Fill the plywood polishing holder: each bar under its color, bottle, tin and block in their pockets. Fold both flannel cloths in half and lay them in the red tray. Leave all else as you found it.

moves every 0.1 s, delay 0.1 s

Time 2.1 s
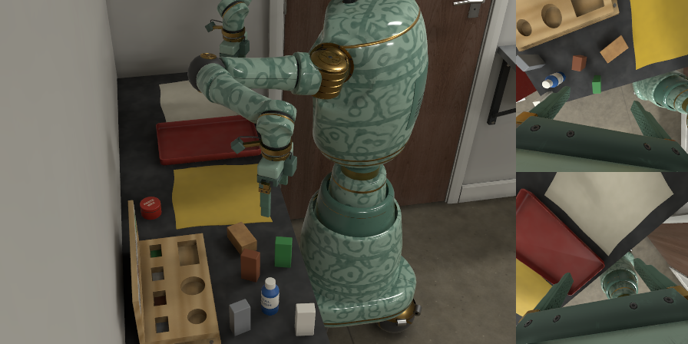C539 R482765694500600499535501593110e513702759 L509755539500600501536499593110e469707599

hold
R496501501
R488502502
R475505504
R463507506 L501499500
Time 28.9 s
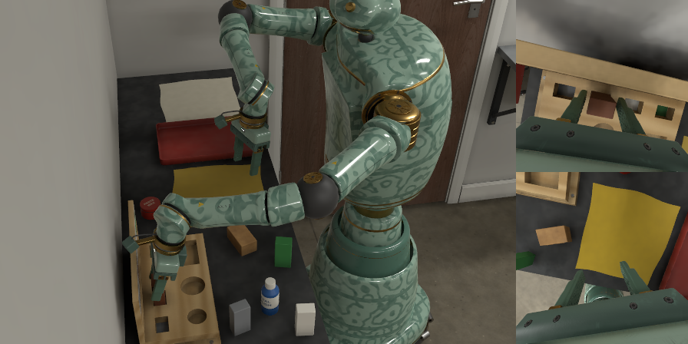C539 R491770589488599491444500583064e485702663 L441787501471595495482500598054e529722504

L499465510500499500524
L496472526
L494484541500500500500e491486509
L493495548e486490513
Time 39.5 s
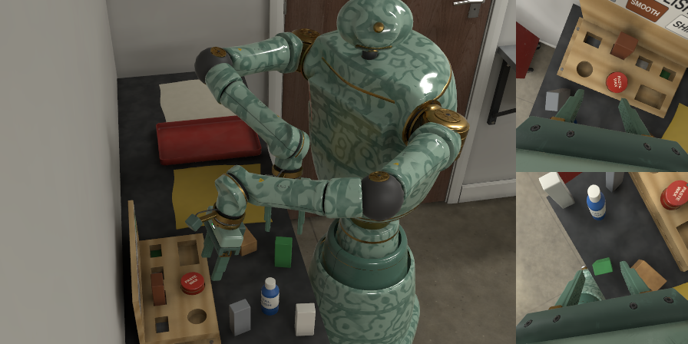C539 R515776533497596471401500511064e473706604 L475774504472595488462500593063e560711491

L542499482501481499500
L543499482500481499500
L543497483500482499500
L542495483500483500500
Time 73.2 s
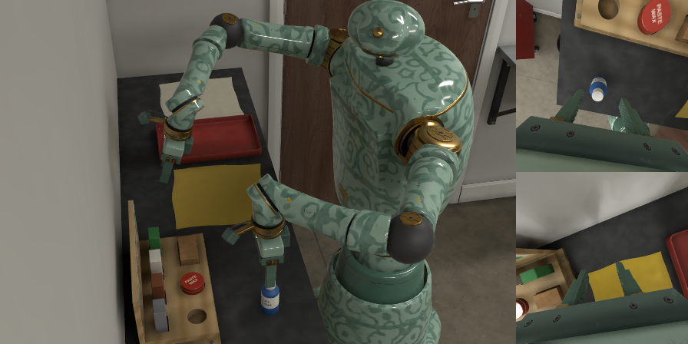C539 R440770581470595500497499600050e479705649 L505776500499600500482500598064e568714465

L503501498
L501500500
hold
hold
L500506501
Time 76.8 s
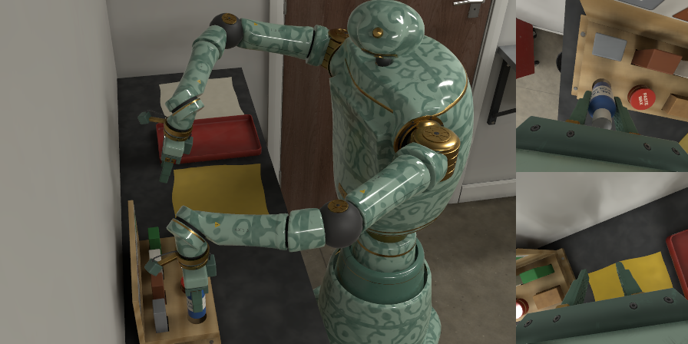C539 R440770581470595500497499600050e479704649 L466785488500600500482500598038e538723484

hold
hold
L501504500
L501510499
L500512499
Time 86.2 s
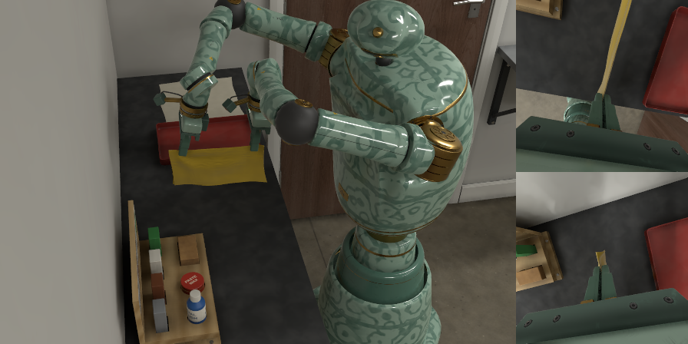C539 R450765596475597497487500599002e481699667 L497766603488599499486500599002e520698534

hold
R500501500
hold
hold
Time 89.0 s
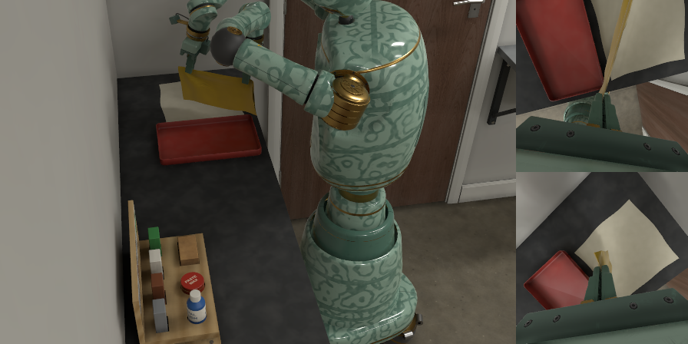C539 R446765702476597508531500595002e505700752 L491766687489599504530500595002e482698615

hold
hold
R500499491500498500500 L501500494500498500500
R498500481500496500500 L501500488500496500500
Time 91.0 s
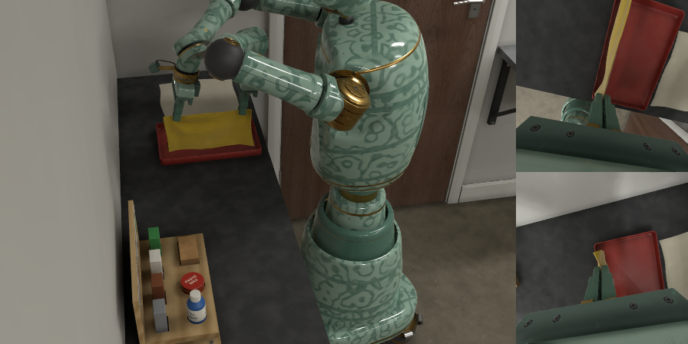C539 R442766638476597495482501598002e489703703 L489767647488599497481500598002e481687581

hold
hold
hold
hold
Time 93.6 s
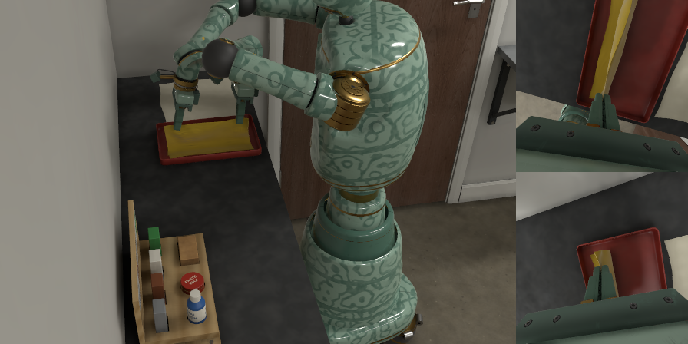C539 R440783650478596482482514597002e488715719 L486783659491598484481514597002e478698601

R497519520493500498500 L497518519494500499500
R498518518493500498500 L497517519494500499500
R498517518493500499500 L497517518494500499500
R498516518493500499500 L497516518494500500500
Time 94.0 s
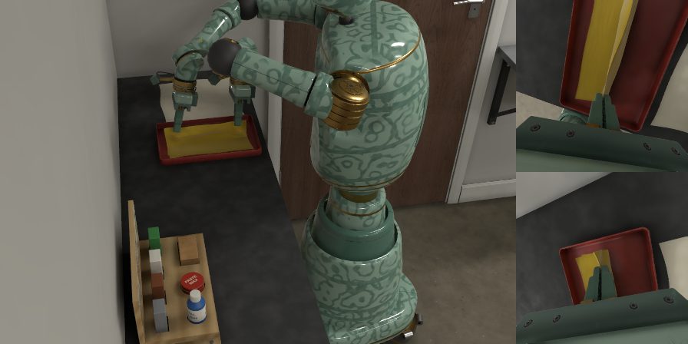C539 R438791659480594472482524595002e490723730 L485792667493596474482525595002e480705615

R498515517493500499500 L497515518494500500500e509524525
R498513514494500499500 L498513515495501499500e507528519
R498511511496500499500 L499511511496501500500e506524513
R499506506498500500500 L500506506498500500500e504514508
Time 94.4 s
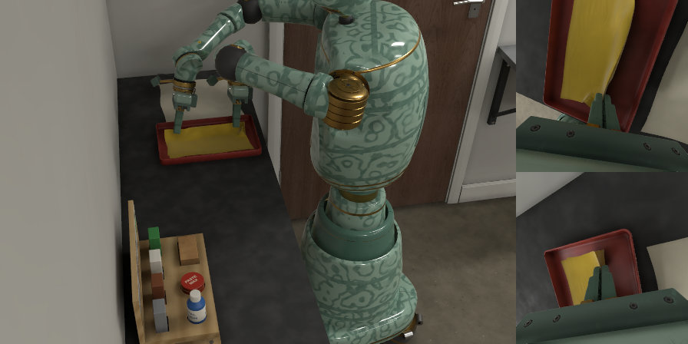C539 R437797666482591464483534593002e494730737 L483798674495594466483533593002e484716626

hold
hold
L500499499
hold
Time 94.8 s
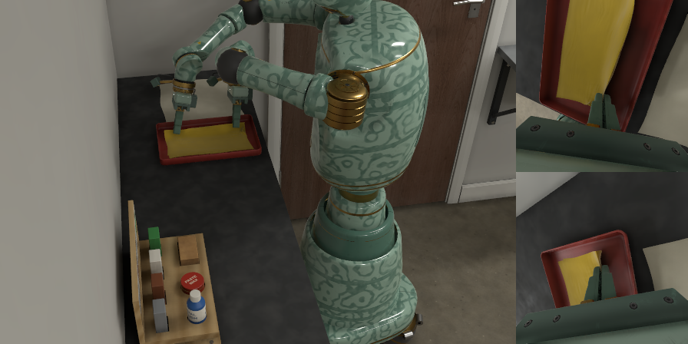C539 R437798667482591462483535592002e495732739 L483799675495593465482534592002e485719628

hold
R501500500500500500514 L500500500500500500514
hold
hold
R500499500 L501499499
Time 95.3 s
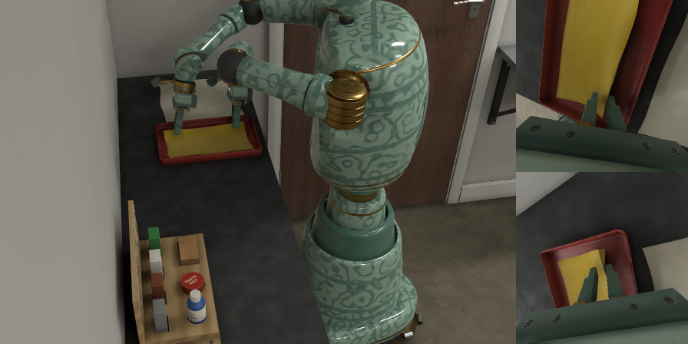C539 R437799667482591462483535592016e495732739 L483799675495593465482534592016e484719628

hold
hold
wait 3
R501499499
hold
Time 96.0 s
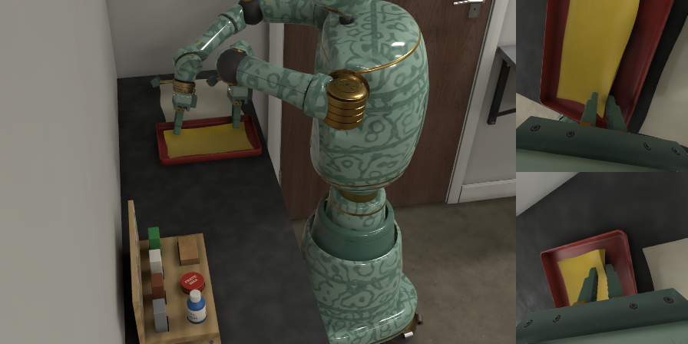C539 R437799667482591462483535592016e495732739 L483799675495593465482534592016e484719628

hold
hold
R499494505
R499488509
R499480510
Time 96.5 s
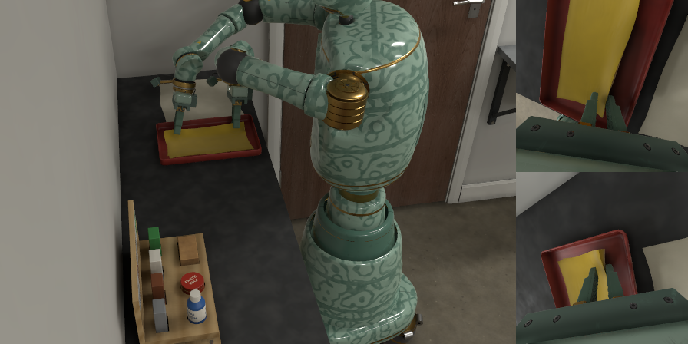C539 R437798668482591463483535592016e495731739 L483799675495593465482534592016e484719628

R499474509500501500500
R500472514502507500500
R501475520503512500534 L501499501
R502483524503515499500 L500495505e501504503
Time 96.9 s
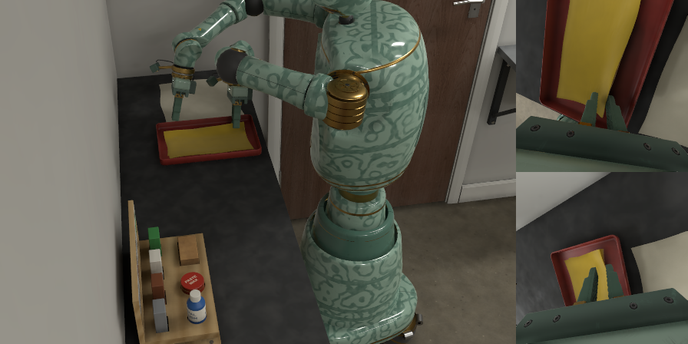C539 R436787673480591464487534593016e496725744 L483799675495593465482534592016e484719628

R503492526504517498500 L499490509e502505504
R503497527504518498500 L498481510e503496505
R504498527504518498500 L498474508500501501500e503487504
R504499527504518498500 L494472508501506501500
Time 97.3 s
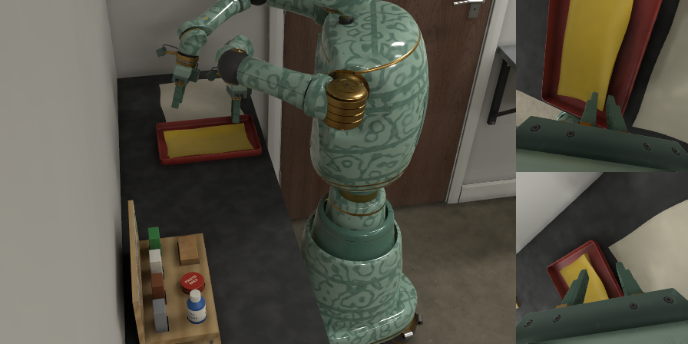C539 R437783684474593475512529595050e500720750 L483794678495593465483534592016e485719629

R504500527504518498500 L489475508502512500534
R504501527504518498500 L487483507503516499500
R504501527504518498500 L489493506504518498500
R505501527504519497500 L490498506504518498500
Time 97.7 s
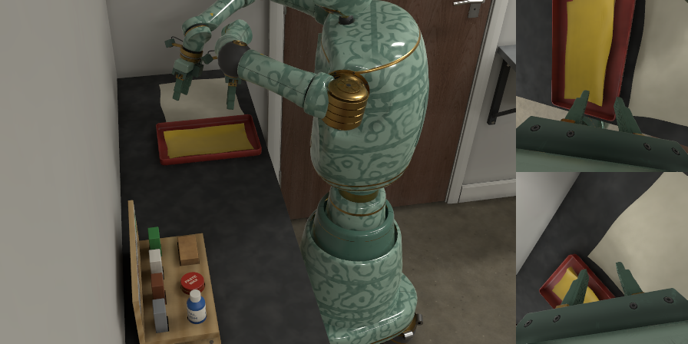C539 R439783696472595488538523590050e503717754 L478784682490594469497531595050e485714628

R505501527504518497500 L490499506504518498500
R505500527504518498500 L491500505504518498500
R505501527504518498500 L493500505504518498500
R505501527504518498500 L493500505504518498500
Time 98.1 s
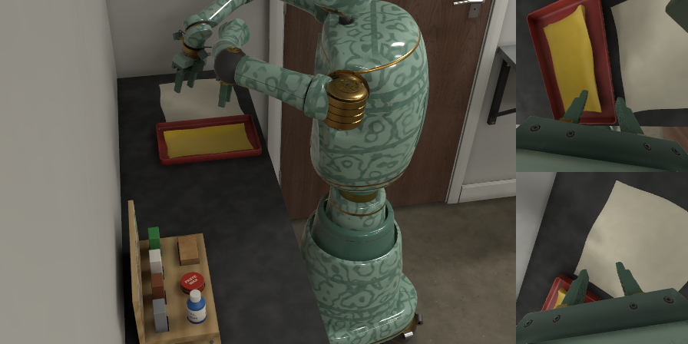C539 R440784708474597501563516576050e505715756 L474784684485596478525525594050e483718625

R506501527504518497500 L493501505503518498500
R506501528504518497500 L493501505503518497500
R506501529503518497500 L493501505504519497500
R506503530503518497500 L493502505504519498500
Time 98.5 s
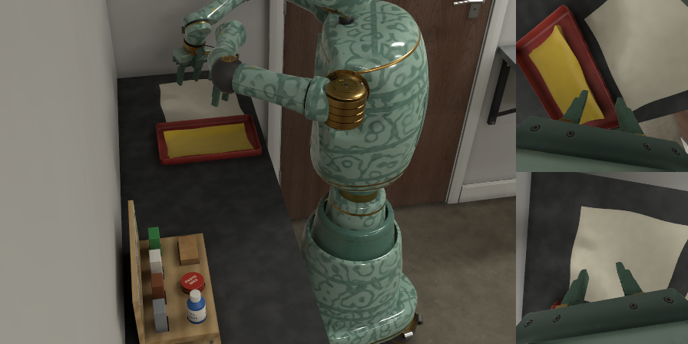C539 R443784720480597513582509556050e507714758 L471784687484598488551519584050e481722621

R507504531504518497500 L493502506503518498500
R507505532503517497500 L493502506503518497500e499516494
R507507531502515497500 L492502505504518497500
R506507524502512498500 L492502505504518498500
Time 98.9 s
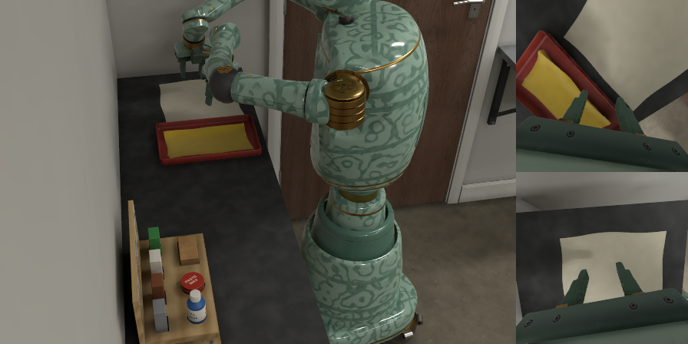C539 R445786734490597521595503532050e509714761 L467785689486599498573512567050e480728618

R504505517502508499500 L491502506503518498500
R502502509501504499500 L490503507503518497500
R501500503 L490504508503518497500
L488506508503518497500
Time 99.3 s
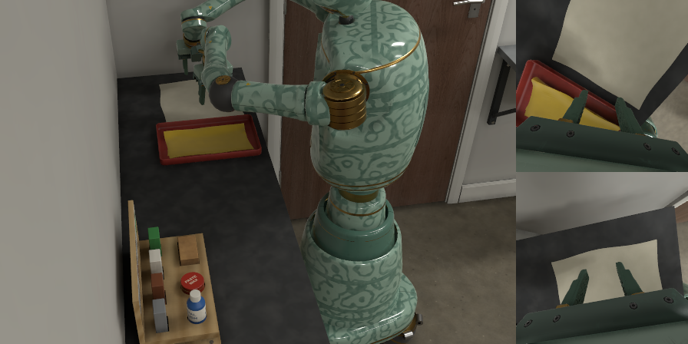C539 R447789742495597524598500520050e510715762 L463786692490599506589506545050e480733617

L487506508502516498500
L488505507501512498500
L491505505501508499500
L495503502501504500500
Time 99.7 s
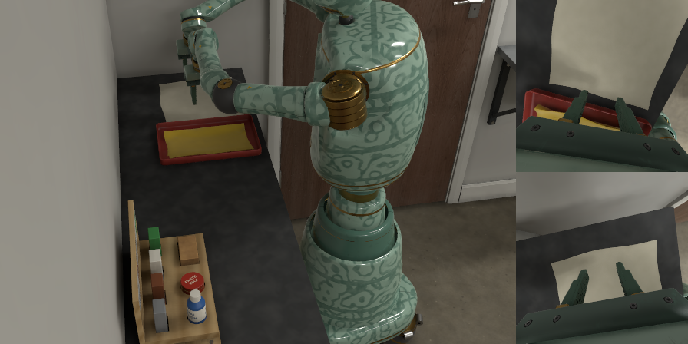C539 R447789742495597524598500520050e510715762 L457789695497599511597501524050e482737620

hold
hold
L501499500500500500500
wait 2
R501508501500499500500 L503507502
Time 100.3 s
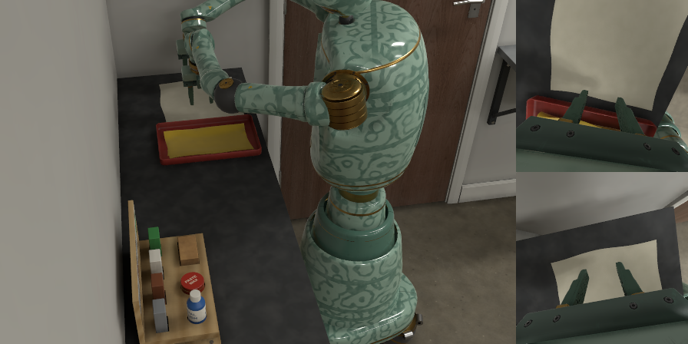C539 R447789742495597524598500520050e510715762 L456790696498599512598500520050e483737621

R501517503500498501500 L505516503500498500500
R502523504500497501500 L506523504
R502525503 L505526503500498500500
R501522501500499500500 L503522502
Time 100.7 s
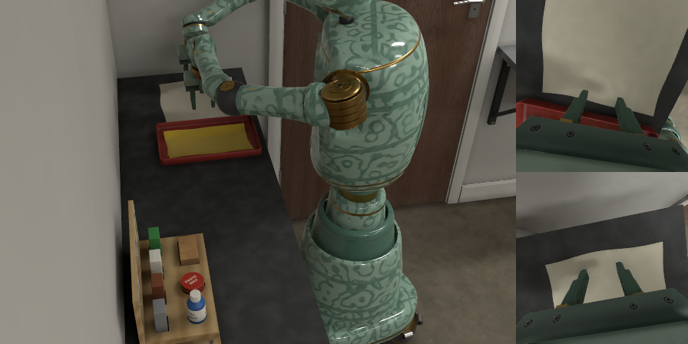C539 R447795743494597524597500522050e510719762 L458796697498599511598500522050e484740622

R500516499 L501516500
R500508499 L501508500
L501503500
hold
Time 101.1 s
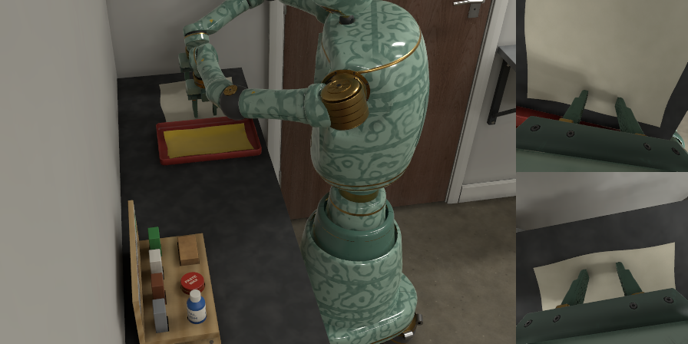C539 R447802744494597524597501523050e509722762 L458803697497599512597500523050e486744624

hold
R501505500499500500494 L501504500500500500494
L501505500
R501506500500499500494 L499505499500500501494
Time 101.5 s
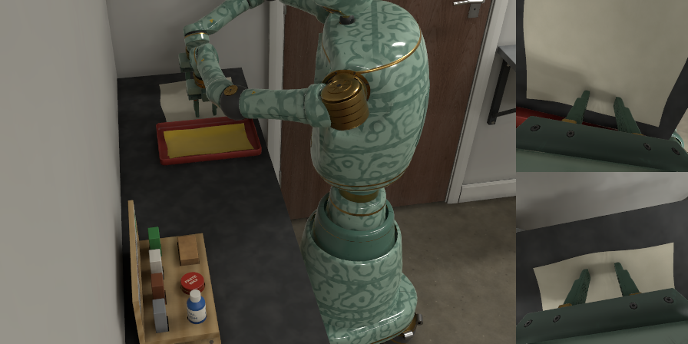C539 R447802744493597524597501523045e509722762 L459803698498599512597499523044e486744624

hold
R500506500500500500494 L498505499499500500494
hold
R499506500499500500494 L497505499500500501494
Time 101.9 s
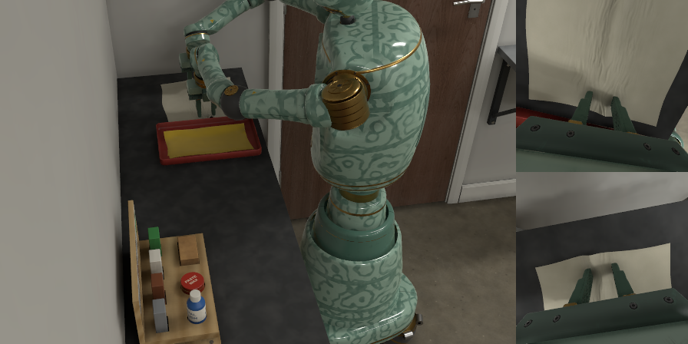C539 R447802744493597525597501524035e510722762 L459803698498599512597499523034e486744624

hold
R499506500500500500494 L497505499499500501494
hold
R499506500500500500494 L497505499500500500494
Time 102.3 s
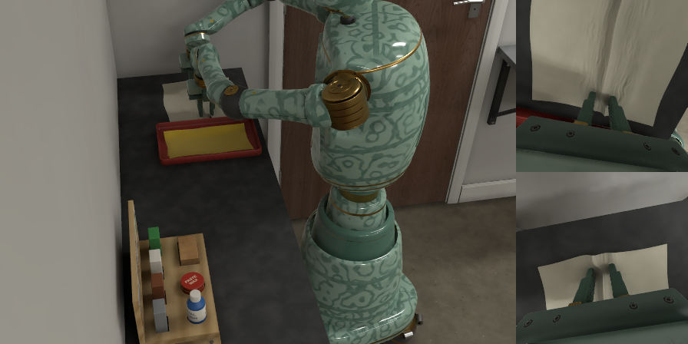C539 R447802743493597525597501523025e509722762 L459803698497599512597500523024e486744624

hold
R500506501499500500494 L498505499500500500494
hold
R500506501500500499494 L499505499499500500495
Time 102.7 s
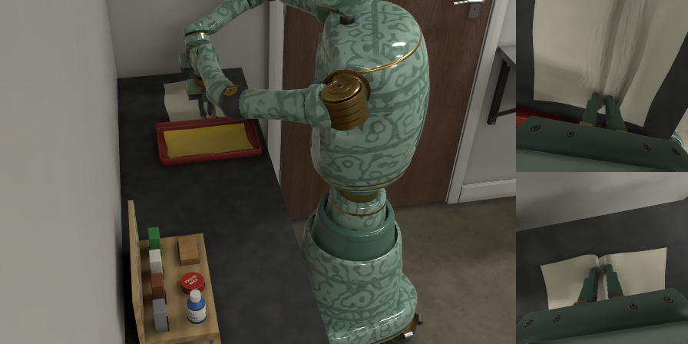C539 R447802743493597524597501523015e509722762 L459803698498599513597499523014e486744623

hold
R500506501500500500497 L499505499499500500497
hold
R500506501500500500497 L498505498500500500497
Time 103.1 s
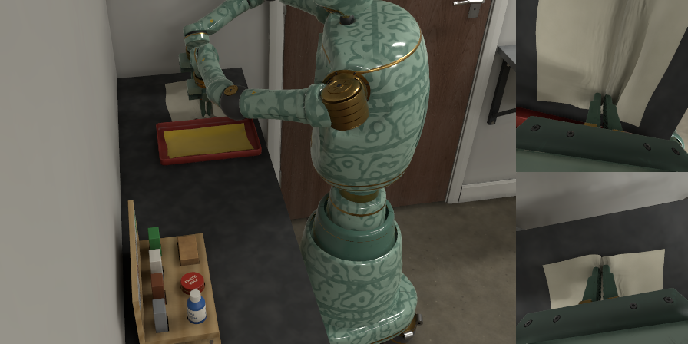C539 R447802743493597524597501523006e509722762 L459803698497599512597500523006e486744624

hold
L498505498
R501504501 L498504498
R501497500 L499496497
R501487498500500499504 L499486495
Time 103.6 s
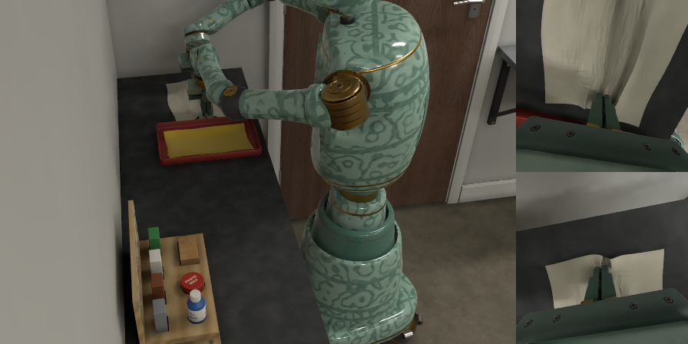C539 R447802743493597524597501523002e510722762 L459803698498599513597499523002e486744623

R501469496 L500469494
R501456494 L502457492499499500500
R500451492500498500500 L504453490499498500500
R498452489501495500500 L506454489499496500500
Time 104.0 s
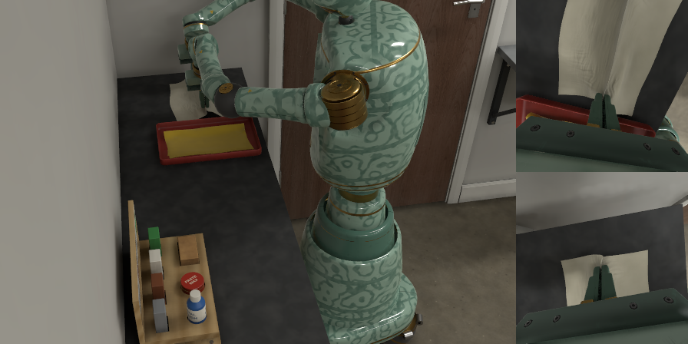C539 R447790741494597524597501524002e510716763 L458791696497599512597500524002e482739620

R494460483501490500500 L511461487499490500500
R490469478501485500500 L516471485500484499500
R488479476500482500500 L517481486500481499500
R488486475500481499500 L517487488499481499500
